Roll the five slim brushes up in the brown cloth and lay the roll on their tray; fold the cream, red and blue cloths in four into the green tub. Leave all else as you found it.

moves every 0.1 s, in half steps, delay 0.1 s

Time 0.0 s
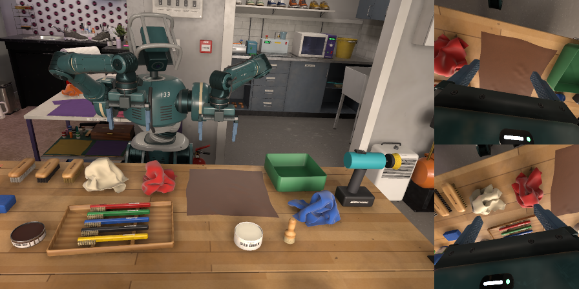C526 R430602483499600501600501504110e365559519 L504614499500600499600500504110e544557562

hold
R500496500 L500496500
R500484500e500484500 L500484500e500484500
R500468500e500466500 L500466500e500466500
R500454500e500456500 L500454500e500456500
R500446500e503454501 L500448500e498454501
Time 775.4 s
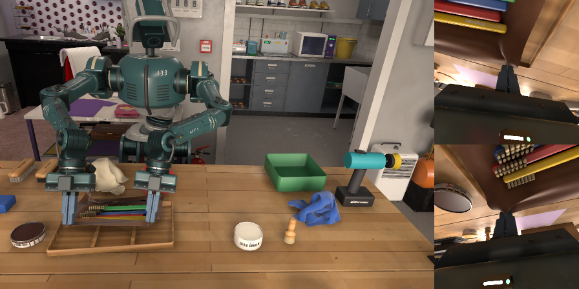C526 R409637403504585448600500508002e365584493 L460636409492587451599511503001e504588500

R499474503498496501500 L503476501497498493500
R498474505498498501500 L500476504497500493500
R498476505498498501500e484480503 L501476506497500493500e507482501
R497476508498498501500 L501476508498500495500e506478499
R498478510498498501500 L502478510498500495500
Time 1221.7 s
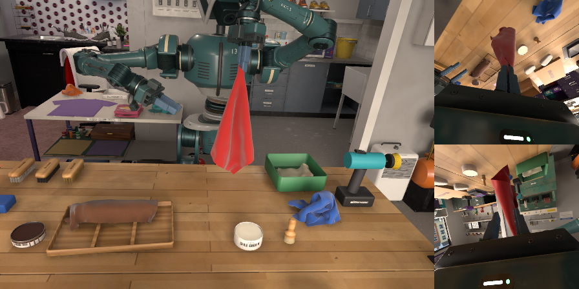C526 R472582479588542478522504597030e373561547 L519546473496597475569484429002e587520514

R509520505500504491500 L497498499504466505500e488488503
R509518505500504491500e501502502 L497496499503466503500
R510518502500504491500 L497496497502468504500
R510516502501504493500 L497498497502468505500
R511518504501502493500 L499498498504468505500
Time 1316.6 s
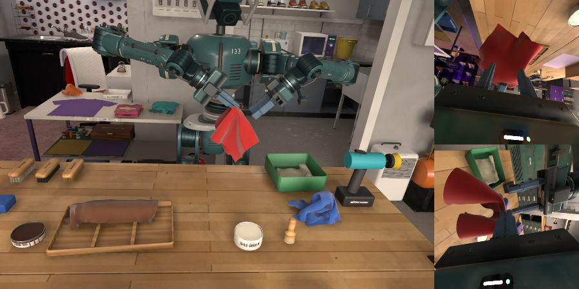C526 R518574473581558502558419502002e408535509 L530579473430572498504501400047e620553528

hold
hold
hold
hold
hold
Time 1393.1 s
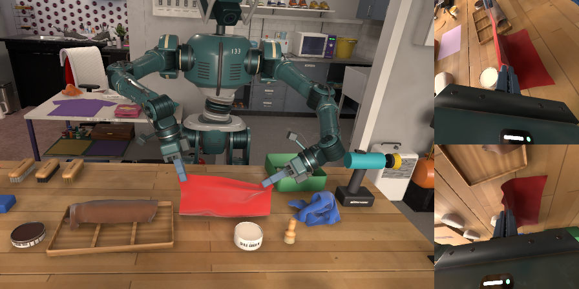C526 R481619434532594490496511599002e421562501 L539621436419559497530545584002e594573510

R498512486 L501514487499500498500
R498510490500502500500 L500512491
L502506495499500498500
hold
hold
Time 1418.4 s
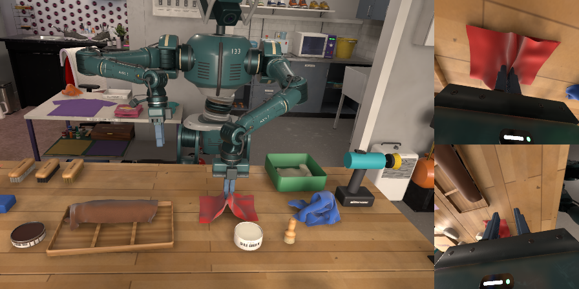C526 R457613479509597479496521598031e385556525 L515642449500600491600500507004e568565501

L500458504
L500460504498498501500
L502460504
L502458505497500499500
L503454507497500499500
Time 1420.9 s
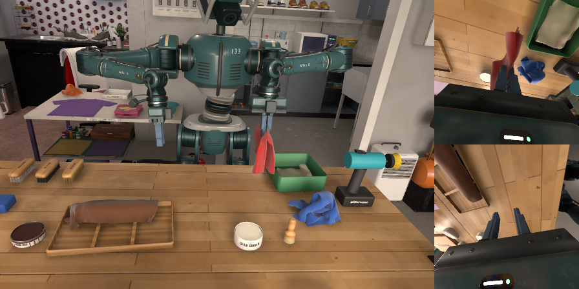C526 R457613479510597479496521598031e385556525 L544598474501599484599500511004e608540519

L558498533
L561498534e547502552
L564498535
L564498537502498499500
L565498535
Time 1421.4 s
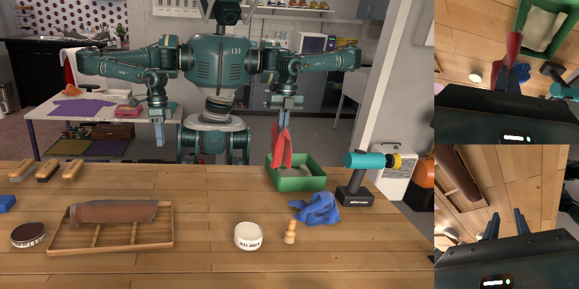C526 R457613479510597479496521598031e385555525 L560597483501599484599501511004e622541533

L566498532
L566498532
L564498531499498498500
L560500528
L559500524
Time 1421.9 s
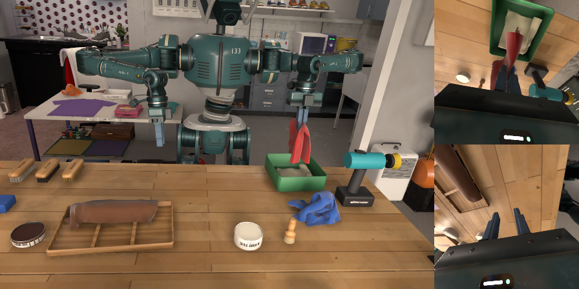C526 R457613479510597479496521598031e385555525 L578597492502599484599500512004e632546551

L557500521
L554502518
L553504516
L552506514501500497500
L552510514
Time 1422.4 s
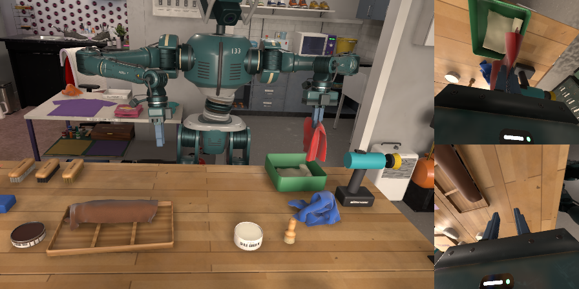C526 R457613479510597479496521598031e385555525 L593597498502599484599500512004e637551567

L552512514501500497500
L551512512500500496500
L547512512
L544514511501500497500
L542514510500498496500
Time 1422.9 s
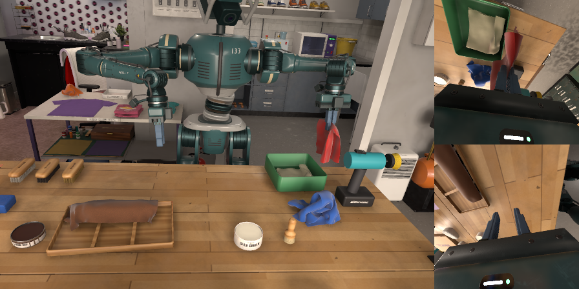C526 R457613479510597479496521598031e385555525 L606600501504599485599497512004e638555577

L537512510
L529510507
L524508505501500497500
L512504503
hold
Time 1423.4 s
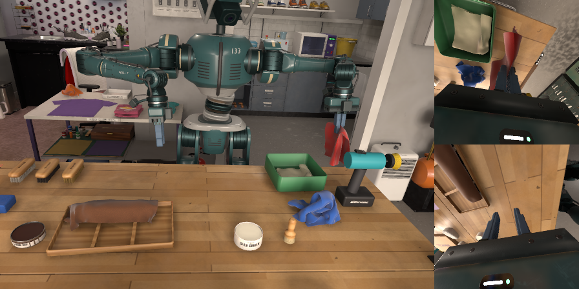C526 R457613479509597479496521598031e385555525 L616603504507599485599495513004e637556583

hold
hold
hold
hold
hold
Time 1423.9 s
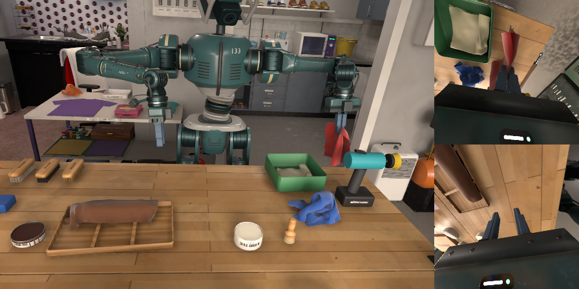C526 R457613479509597479496521598031e385555525 L617604504507599485599494513004e637557583

hold
hold
hold
hold
hold
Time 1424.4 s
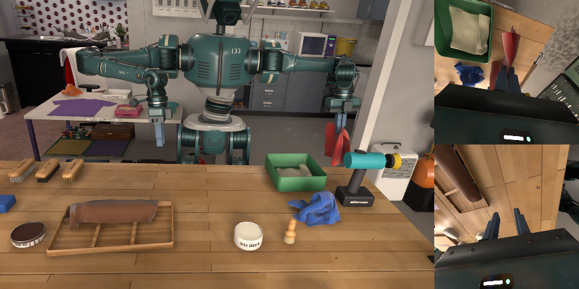C526 R457613479509597479496521598031e385555525 L617604504507599485599494513004e637557583

hold
hold
hold
hold
hold
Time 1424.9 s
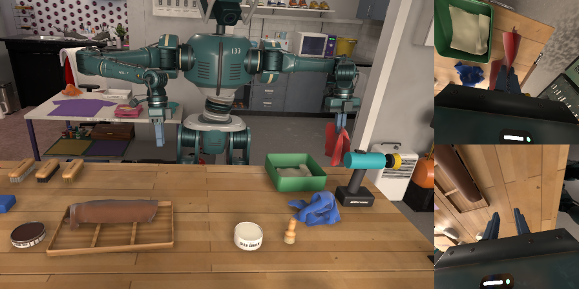C526 R457613479509597479496521598031e385555525 L617604504507599485599494513004e637557583

hold
hold
L500506500
L500514500499500498500
L500520500
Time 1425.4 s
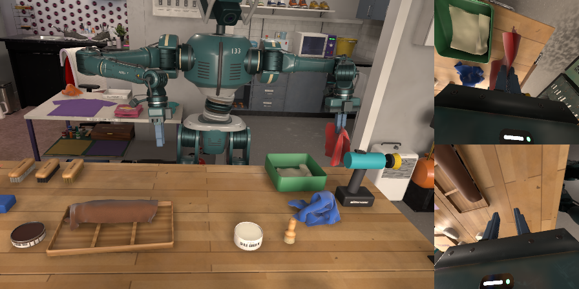C526 R457613479509597479496521598031e385555525 L617604504507599485599494512004e637557583

L498520501499500498500
L496520502500500496500
L496520500500500496500
L493518499500500496500
L488514499502500495500
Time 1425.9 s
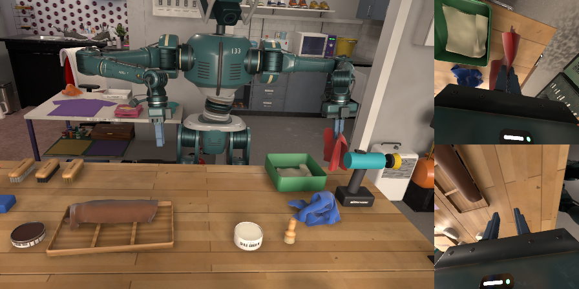C526 R457613479509597479496521598031e385555525 L616610504510598485599492512004e637556583

L482512499501500493500
L477512497501500493500
L472512497502500490500
L469510498502500490500
L466510497502500490500
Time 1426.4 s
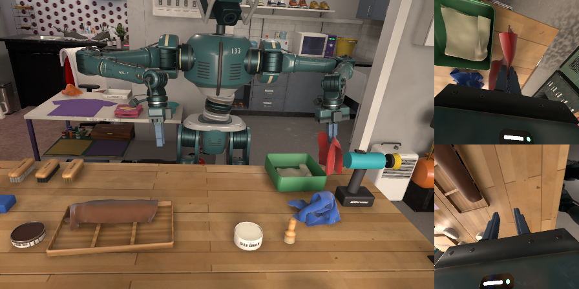C526 R457613479509597479496521598031e385555525 L611613504517598487598485512004e638556577

L463510496502500490500
L466512497502500490500
L468512497504500489500
L470512496503500488500
L470514496503500488500
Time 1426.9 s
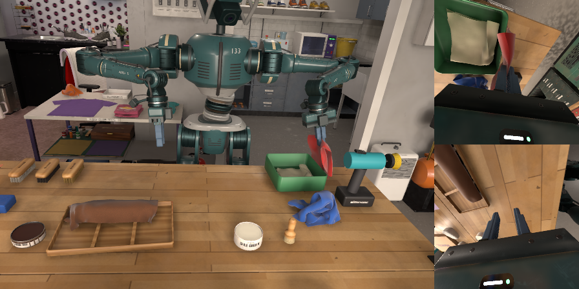C526 R457613479509597479496521598031e385555525 L602616503526596489596475512004e637555565

Re499500498 L470516496503498486500e483480437
L470516496503498486500
L470514496504500485500
L471518498505500487500
L472516497503500488500
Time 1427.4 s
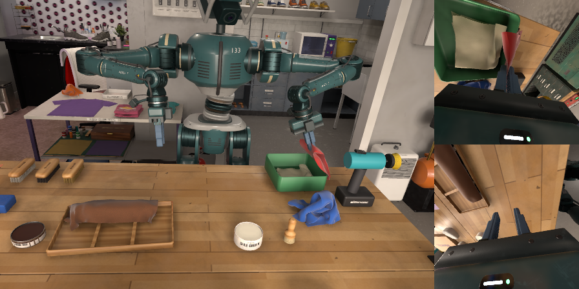C526 R457613479509597479496521598031e385555525 L594620502537592492592464512004e632552548

L472516497503498488500
L475514498504498489500
L477514497504500489500
L479514498504500489500e467500455
L479516498504498489500
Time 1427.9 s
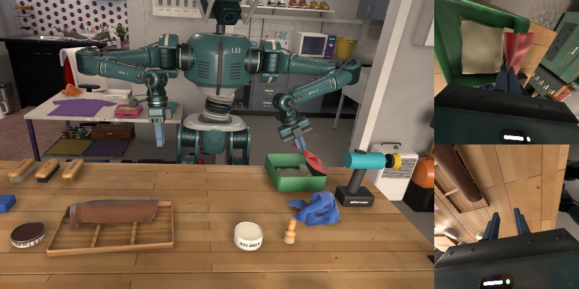C526 R457613479509597479496521598031e385555525 L586625501549587496587452511004e624553534

L481514497503498492500
L479514498503498492500
L482514499
L481514497501500497500
L483516496
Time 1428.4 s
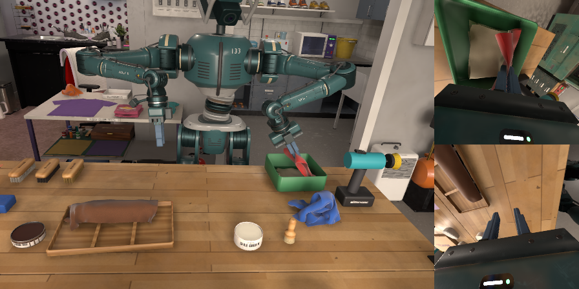C526 R457613479509597479496521598031e385556525 L581629500555583499583445511004e616555524

L484518498502502499500
L484520498502502499500
L484520498502502499500
L486516497502502499500
L488512499
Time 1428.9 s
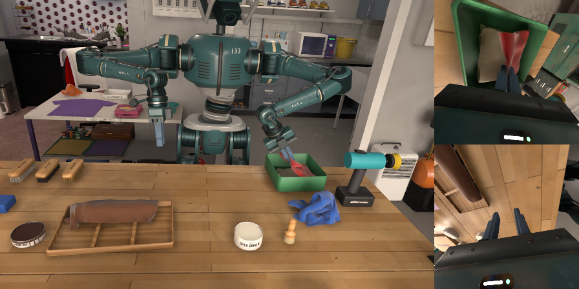C526 R457613479509597479496521598031e385556525 L577634500556583500582444509004e611559519

L496506500500502500500
hold
hold
hold
L497502499
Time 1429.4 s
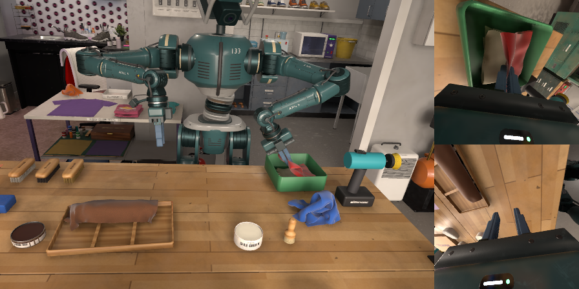C526 R457613479509597479496521598031e385556525 L575636499556583499582444508004e610560518

L493504499501502502500
L491506500501504502500
L491508500
L491508500502504499500
L491508500503504501500
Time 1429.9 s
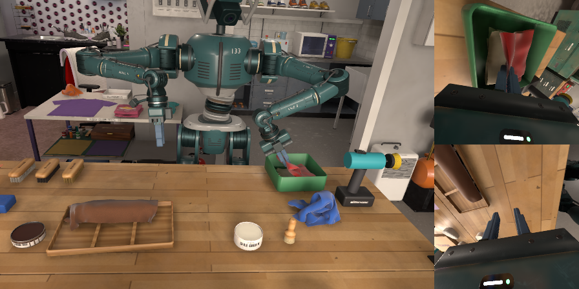C526 R457613479509597479496521598031e385556525 L573637499556583499583445506004e609560518

L491508500
L491508500501502502500
L491508500502504504500
L493508499
L493508499502502504500
